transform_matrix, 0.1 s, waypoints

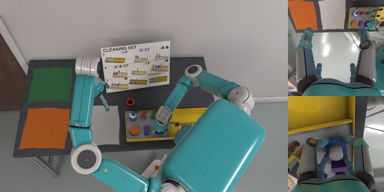R 278 -72 852, -1 0 -100, 16 99 0, 47, tips 0 -29 123, 30 0 122, 0 31 123, -30 0 123. L 491 174 1302, 0 0 -100, 0 -100 0, 126, tips 0 73 123, 73 0 123, 0 -73 123, -73 0 123. Base. Camera 87 436 2167, 27 -41 -87, -75 -66 8
right matrix: -0.987 0.161 -0.008 0.278 0.161 0.987 -0.003 -0.072 0.008 -0.005 -1.000 0.852; gripper: 0.047; thumb: 0.000 -0.029 0.123; index: 0.030 0.000 0.122; middle: 0.000 0.031 0.123; ring: -0.030 0.000 0.123
left matrix: 1.000 0.000 -0.002 0.491 0.000 -1.000 0.000 0.174 -0.002 0.000 -1.000 1.302; gripper: 0.126; thumb: 0.000 0.073 0.123; index: 0.073 0.000 0.123; middle: 0.000 -0.073 0.123; ring: -0.073 0.000 0.123
base: 0.000 0.000 0.000

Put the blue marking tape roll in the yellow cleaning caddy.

right matrix: -0.987 0.161 0.005 0.279 0.161 0.987 0.004 -0.071 -0.005 0.005 -1.000 0.850; gripper: 0.032; thumb: 0.000 -0.013 0.116; index: 0.009 -0.002 0.114; middle: -0.002 0.008 0.115; ring: -0.007 -0.002 0.113
left matrix: 1.000 0.000 -0.001 0.491 0.000 -1.000 0.000 0.174 -0.001 0.000 -1.000 1.301
base: 0.000 0.000 -0.001
